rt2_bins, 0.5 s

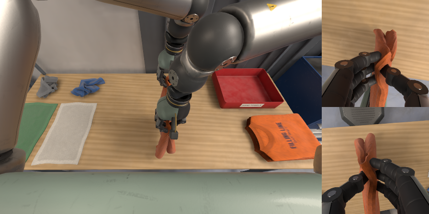R 321 -20 1189, 0 15 -99, -1 99 15, 6, tips 0 -18 145, 23 0 146, 0 6 147, -23 3 146. L 526 -22 1187, -1 15 -99, -1 -99 -15, 4, tips 0 16 145, 23 0 145, 0 -6 148, -23 0 145. Base. Head 0 57. Camera 126 -1 1603, 54 0 -84, 0 -100 0

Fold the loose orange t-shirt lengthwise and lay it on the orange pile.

0 128 128 151 128 128 128 255 128 128 128 128 128 128 128 128 128 128 128 128 128 128 150 128 128 128 254 128 128 128 128 128 128 128 128 128 128 128 128 128 128 128 128 128
